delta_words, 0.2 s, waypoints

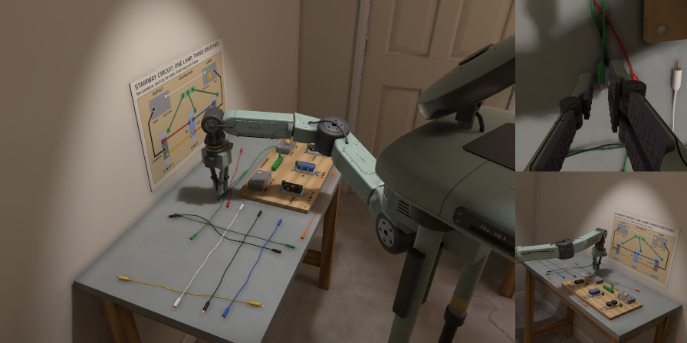R -148 771 1121, 0 100 0, 86 0 -50, 15. Base. Camera 823, -1 54 84, 100 2 0

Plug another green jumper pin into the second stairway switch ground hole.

R right 4 down 22 away 7 cw 1
